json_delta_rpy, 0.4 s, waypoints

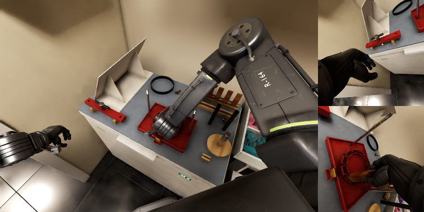R 423 -163 152, -5 -25 -97, 97 -23 1, 9, tips 13 28 104, 20 51 105, 6 50 105, -8 36 47, -18 35 42. L 452 261 193, 0 0 -100, -98 18 0, 14, tips 12 -26 104, 20 -53 105, 6 -53 106, -9 -33 56, -18 -33 50. Base. Head -17 52. Camera 126 -20 721, 58 -18 -79, -29 -96 0

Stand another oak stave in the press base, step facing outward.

{"right": {"position": {"x": -0.3, "y": 0.5, "z": -10.3}, "grip": 0.00, "thumb": {"thumb_x": 0.7, "thumb_y": 13.6, "thumb_z": -4.7}, "index": {"index_x": -0.9, "index_y": -5.6, "index_z": -1.6}, "middle": {"middle_x": -0.6, "middle_y": -6.6, "middle_z": -2.6}, "ring": {"ring_x": -0.1, "ring_y": 0.2, "ring_z": -0.3}, "little": {"little_x": 0.3, "little_y": 0.0, "little_z": 0.0}}, "left": {"position": {"x": 0.1, "y": 0.1, "z": -0.1}, "rotation": {"roll": 0.1, "pitch": 0.0, "yaw": 0.0}, "thumb": {"thumb_x": -0.4, "thumb_y": 0.8, "thumb_z": 0.5}, "middle": {"middle_x": 0.0, "middle_y": 0.1, "middle_z": 0.0}, "ring": {"ring_x": -0.1, "ring_y": 0.1, "ring_z": 0.0}, "little": {"little_x": 0.3, "little_y": 0.0, "little_z": 0.1}}, "base": {"forward": -0.1, "left": 0.0, "turn_left": 0.0}, "head": {"pan": 0.2, "tilt": 0.0}}
